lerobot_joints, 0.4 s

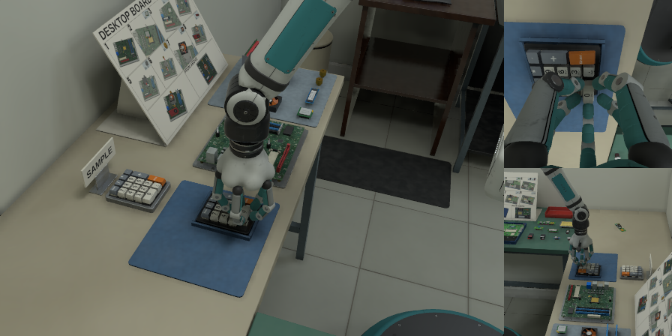R joints -25 51 100 0 29 -113, 543 227 53, 0 0 -100, -75 66 0, 29, tips 0 -22 146, 22 -7 147, 13 18 145, -14 20 147, -18 -6 145. Torso joints 778. Camera 207 845 749, 36 -68 -64, -87 -49 3
{"j1.pos": -25.1, "j2.pos": 50.9, "j3.pos": 99.6, "j4.pos": 0.1, "j5.pos": 29.5, "j6.pos": -113.4, "grip.pos": 18, "thumb_x.pos": 0.0, "thumb_y.pos": -21.8, "thumb_z.pos": 146.4, "index_x.pos": 22.0, "index_y.pos": -6.6, "index_z.pos": 146.6, "middle_x.pos": 12.8, "middle_y.pos": 17.7, "middle_z.pos": 145.2, "ring_x.pos": -13.9, "ring_y.pos": 19.6, "ring_z.pos": 146.8, "little_x.pos": -18.0, "little_y.pos": -5.8, "little_z.pos": 145.0, "t1.pos": 778.4}

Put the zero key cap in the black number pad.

{"j1.pos": -25.1, "j2.pos": 51.1, "j3.pos": 99.3, "j4.pos": 0.0, "j5.pos": 29.6, "j6.pos": -112.8, "grip.pos": 9, "thumb_x.pos": 0.0, "thumb_y.pos": -19.2, "thumb_z.pos": 145.5, "index_x.pos": 18.3, "index_y.pos": -6.1, "index_z.pos": 145.6, "middle_x.pos": 12.9, "middle_y.pos": 16.8, "middle_z.pos": 145.2, "ring_x.pos": -11.0, "ring_y.pos": 15.6, "ring_z.pos": 144.6, "little_x.pos": -17.2, "little_y.pos": -5.8, "little_z.pos": 145.0, "t1.pos": 778.3}
